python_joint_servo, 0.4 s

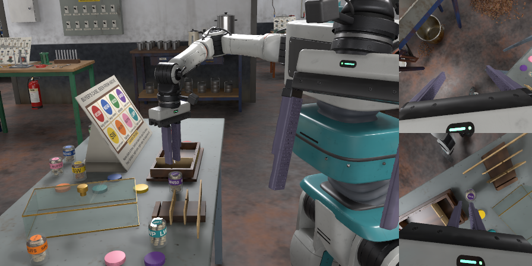R joints 95 64 -106 113 -93 79 -75, 411 -308 98, 0 -1 -100, 84 54 -1, 22. L joints 114 85 -81 122 -87 110 -115, 365 424 321, 26 15 -95, 50 -87 0, 128. Torso joints 404. Base. Camera 615 782 539, -24 -92 -31, -96 27 -3
right.servo_j([1.655, 1.124, -1.842, 1.968, -1.617, 1.383, -1.302])
right.gripper.move(0.022)
left.servo_j([1.994, 1.492, -1.417, 2.135, -1.514, 1.919, -2.013])
left.gripper.move(0.128)
torso.move(0.404)
base.move(0.000, 0.000, 0.000)

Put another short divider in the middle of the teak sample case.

right.servo_j([1.626, 0.966, -1.807, 1.941, -1.610, 1.382, -0.871])
